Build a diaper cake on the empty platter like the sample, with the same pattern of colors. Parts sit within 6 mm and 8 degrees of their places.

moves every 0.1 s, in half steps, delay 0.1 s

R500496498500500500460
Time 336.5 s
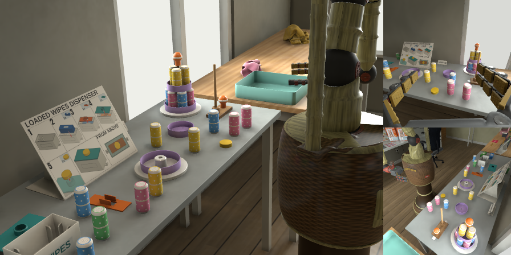C523 R590653729404507526525494597132e645547690

R492506508498504494460
R479522523495508486460
R466532534491512477500
R464536540490516469460
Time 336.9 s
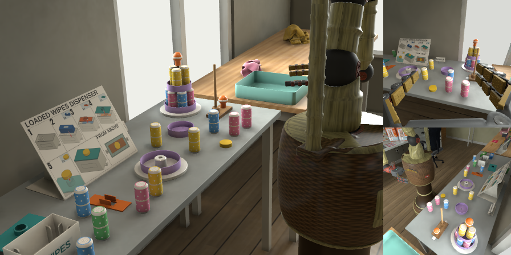C523 R586658734406516530530496595123e640545691

R466534538488518467460
R468534536486518467460
R468536538484518467460
R468536538484518467465
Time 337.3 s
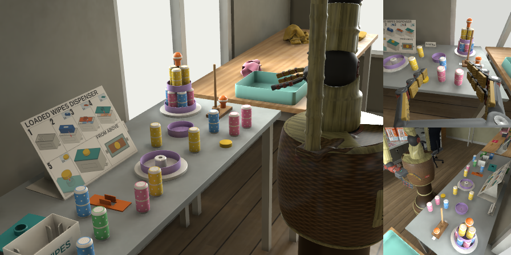C523 R579666743417540538540497591087e627538689

R468536538484516467500
R468536538482516467500
R468536536482518469500
R468536536482518469500
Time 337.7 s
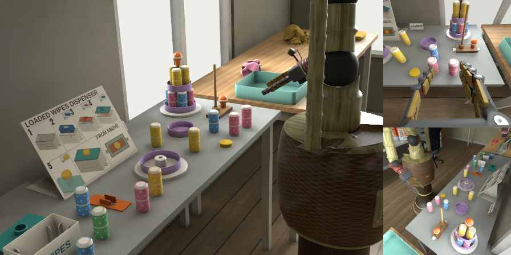C523 R572674752433562540551499586062e614533688

R468536534482516471500
R466536534483512475500
R470534530489510483500
R477528523
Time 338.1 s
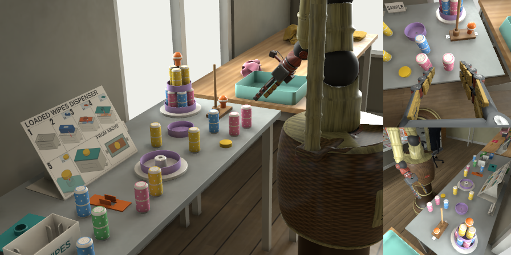C523 R565683760449577537558500581062e603534691

R487516511
R496504502500500500500
hold
hold
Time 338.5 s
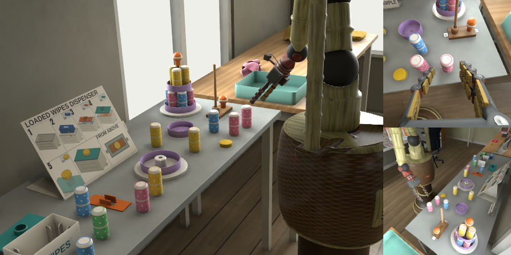C523 R563685762449578537559500581062e601536693

hold
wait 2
R498494496
hold
R500494496
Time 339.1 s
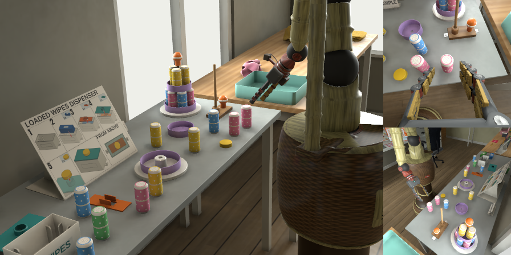C523 R563685762449578537559500581062e601536693

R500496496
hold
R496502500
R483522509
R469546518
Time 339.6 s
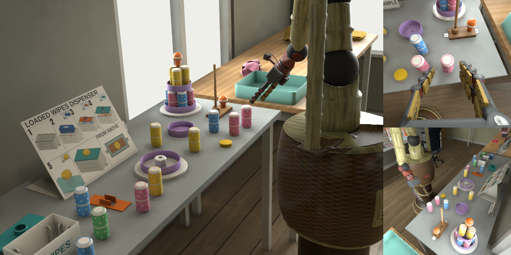C523 R562686762449578537559500581062e600537694

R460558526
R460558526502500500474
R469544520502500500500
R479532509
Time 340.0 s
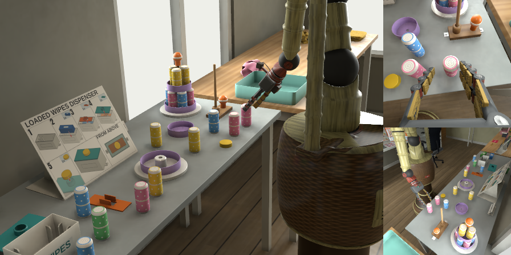C523 R555697767449578537559500581062e596546701

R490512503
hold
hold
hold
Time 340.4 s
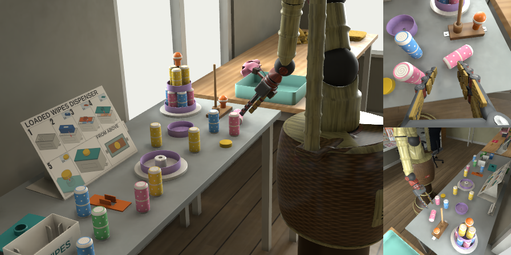C523 R552701769449578537559500581047e594550704

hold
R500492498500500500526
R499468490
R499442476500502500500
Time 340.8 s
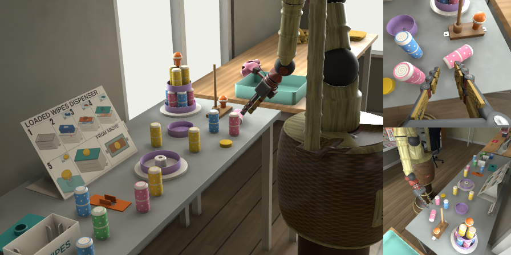C523 R552701769449578537559500581036e594549703

R497428450500504500500
R496432424500504498500
R493444411500504498500
R491460409
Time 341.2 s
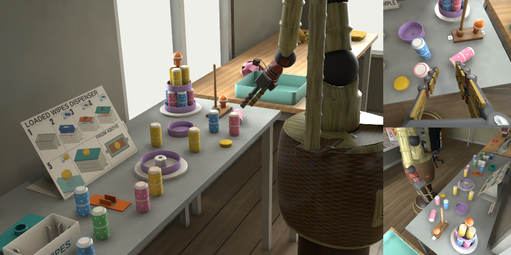C523 R552687757451578538561499579050e594535687

R489476421498502500500
R485492439
R482508465
R481516489
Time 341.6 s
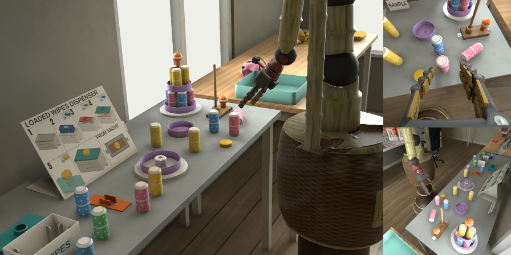C523 R550683743452579539562499578062e593532679

R488512499
hold
hold
hold
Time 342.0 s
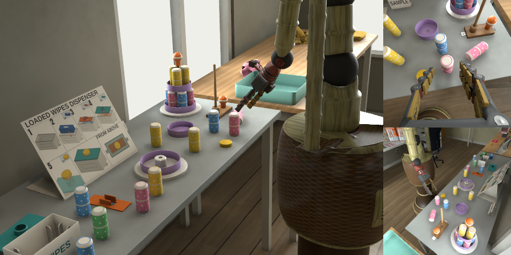C523 R547686742452579538562500578062e591533680

hold
hold
R485520509e482522529
R471544518
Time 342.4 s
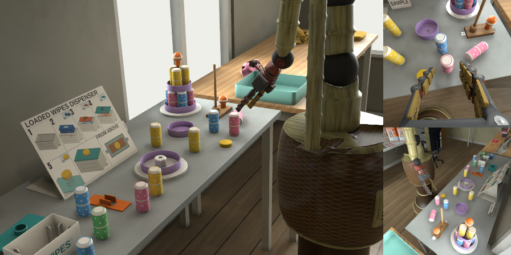C523 R547686742452579539562500578062e590535682

R463558524
R465556524502502502474
R473542520502502502500
R479530513
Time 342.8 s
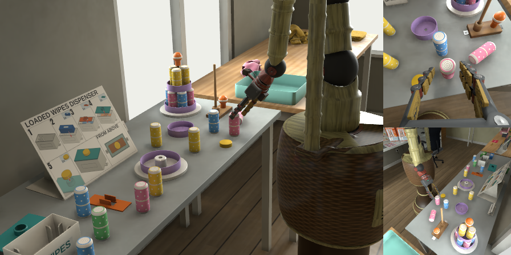C523 R540697747452579539562500578062e584543689

R490512507
hold
hold
hold
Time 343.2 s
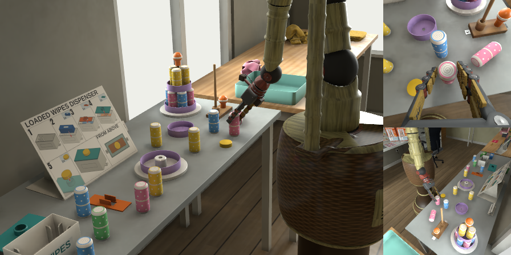C523 R537702749451578539563500578044e582548692

hold
hold
R498470496
R492442492
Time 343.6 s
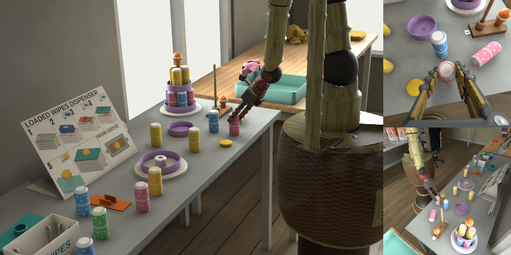C523 R537701749451578539563500578039e582546691

R477420481500498500500
R460414466500496500500
R443420453500492500500
R431432442500488500500
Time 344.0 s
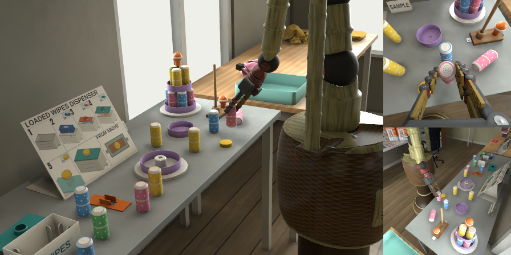C523 R531685744451578538561500579039e582534678

R423446437500484500500
R420454435500482502500
R418462431498482502500
R416466429498482500500
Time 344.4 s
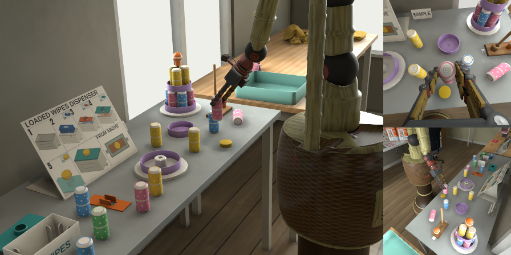C523 R515674731447578533552499585039e578527667

R416472429500480500500
R416476429500480502500
R416480429500482502500
R414482429500482502500
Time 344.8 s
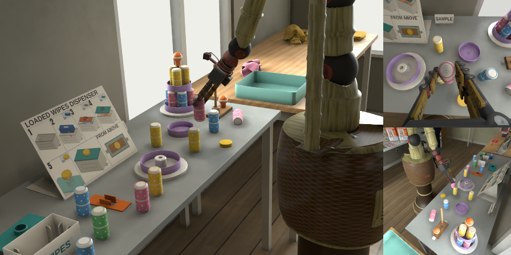C523 R496669716444578526541499591039e572525659

R414486427498480502500
R414488427498480502500
R416494429498482502500
R416500429500482502500
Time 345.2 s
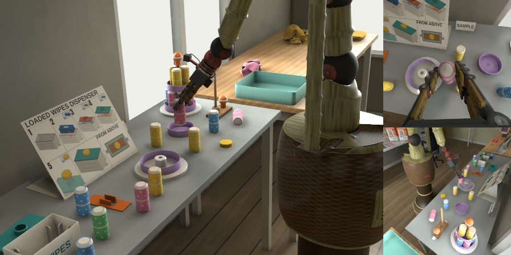C523 R478667701441579518529500596039e564525655

R416508429500482502500
R420518429500482502500
R429532438498484502500
R441544449498486502500
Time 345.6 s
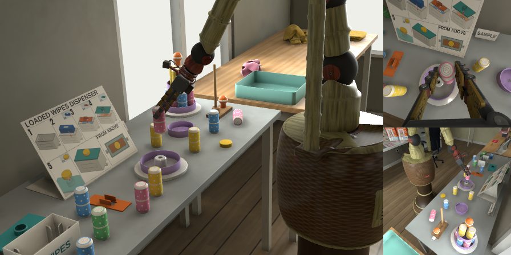C523 R462669688439579512518499598039e556528652

R458554466500490502500e437548508
R475558477500494502500e445548511
R491552487
R500540496
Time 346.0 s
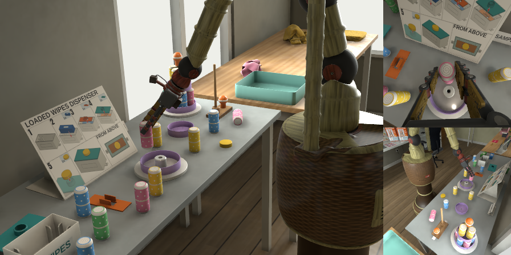C523 R451682679438579507510500599039e543539653

R502516500
hold
hold
hold
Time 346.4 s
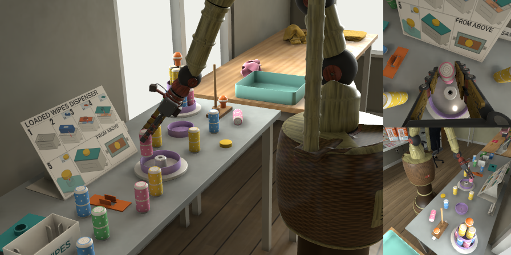C523 R451686679438578506510500599039e542541653

hold
hold
R504496500
R506496502
hold
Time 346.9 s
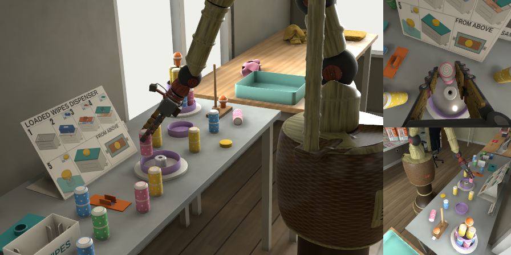C523 R451686679438578507511500599039e542541653

hold
hold
R502514498
R502532496498498500500
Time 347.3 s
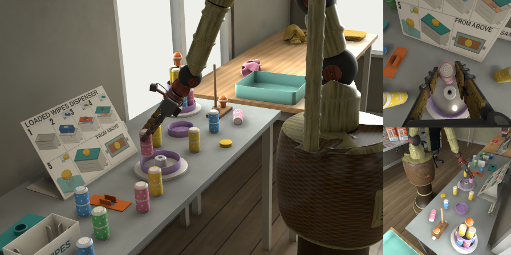C523 R451687680438578507511500599039e542542654

R504544496
R504540500498500502500
R504532500
R504522498
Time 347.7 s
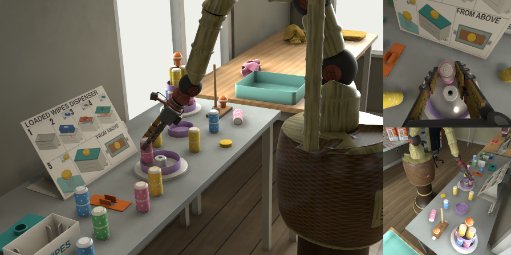C523 R451696679438578505510502599039e539547656

R502508498
hold
hold
hold
R504496500500500500510
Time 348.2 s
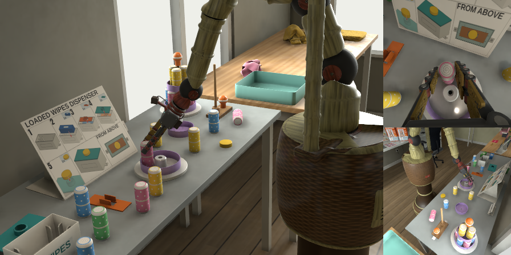C523 R451698679438578505510501599039e537550656

hold
hold
hold
hold
hold
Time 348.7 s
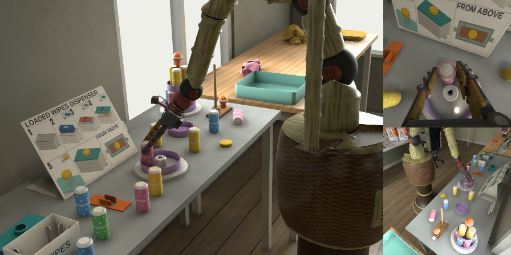C523 R451698679438578505510501599048e537550656

R506494498
R522474499
R542450502
R565434514500502500500
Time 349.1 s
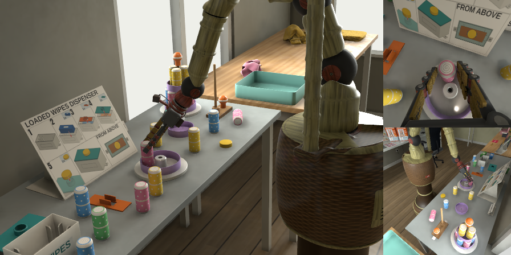C523 R455693679438578505510501599049e542545656

R582436529500504500513
R587448547500508500500
R587462563500514500500
R584476573500518498500
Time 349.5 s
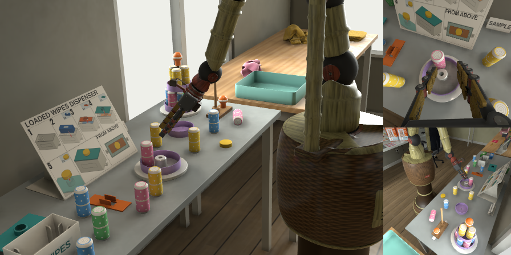C523 R470683686438578508514501599049e552537656

R582484579500518498500
R579490583500518500500
R581494585502518500500
R581496585502520498500
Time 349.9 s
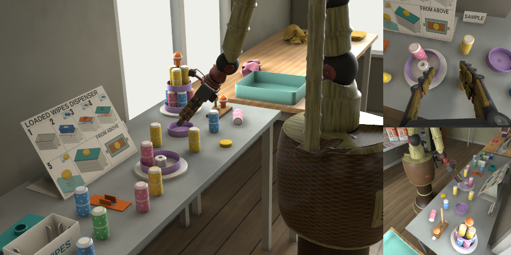C523 R487681703439578516527502596062e563532662

R579496585502520498500
R579496585502520500500
R579496587502518500500
R579496587502518498500
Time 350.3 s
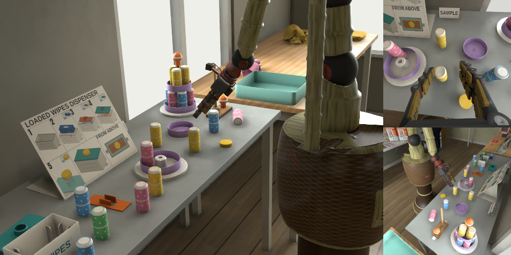C523 R504680721442578524540501592062e571532668

R579496587502520498500
R575498586502520500500
R571502584502518500500
R558508577500514498500
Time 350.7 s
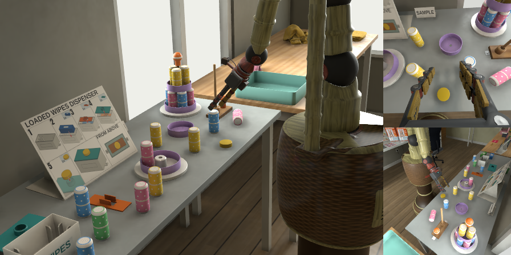C523 R522681741446578533552500585062e580533677

R542514567500510498500
R521518549
R504520528
R497512514
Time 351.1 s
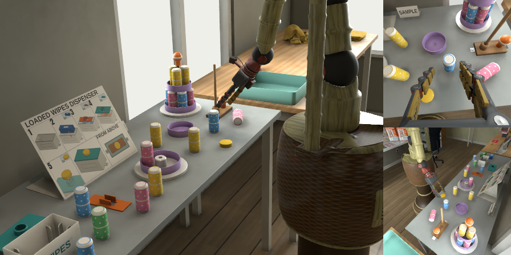C523 R527685752448578534556501583062e581537685

hold
hold
hold
hold
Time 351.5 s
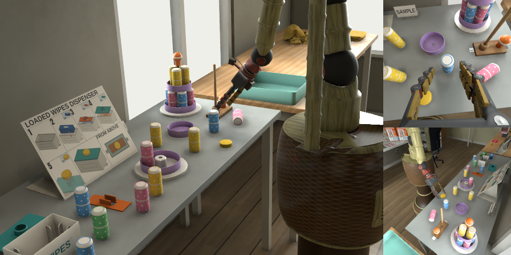C523 R527686752448578535556500583062e581538685

hold
R500498498
hold
hold
R500496498
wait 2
R485520509e480520529
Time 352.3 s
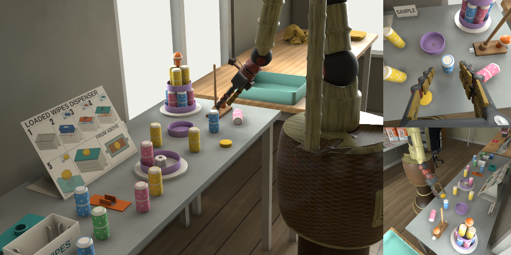C523 R526686752448578535556500583062e581538685

R471544518e466544542
R460558526e461558548
R463558524502500502474
R469542518
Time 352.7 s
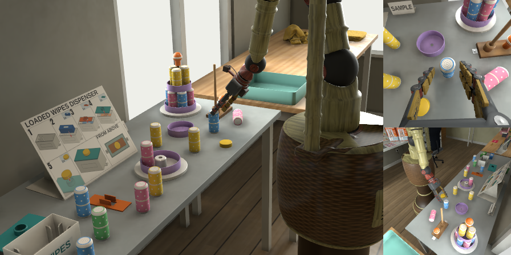C523 R519697758448578535556500583062e574548694

R481530511
R490510505
R498502500500500500500
hold
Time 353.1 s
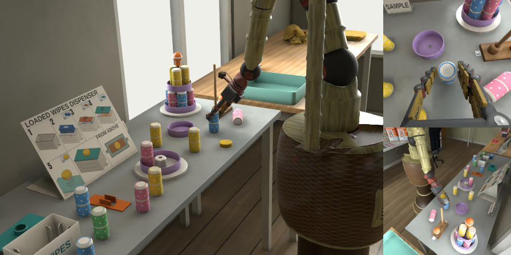C523 R516701760448577536556500583049e572552696

hold
hold
hold
R498470496
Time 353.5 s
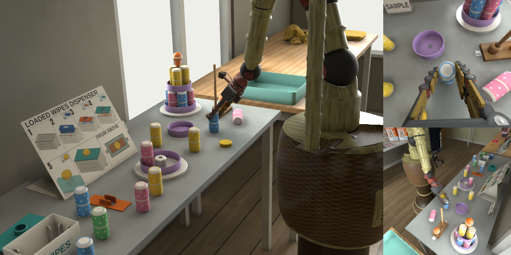C523 R516701759448577535556500583039e571552696

R495442490
R483418475
R475414452498502496500
R462420436494504492500
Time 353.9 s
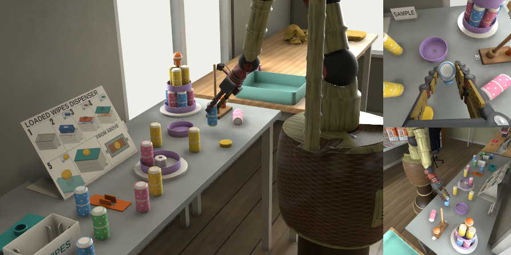C523 R513687754449578535556500583038e573540686

R454432423491506487500
R449448415489506485500
R447456415489508485500
R452466421491508487500
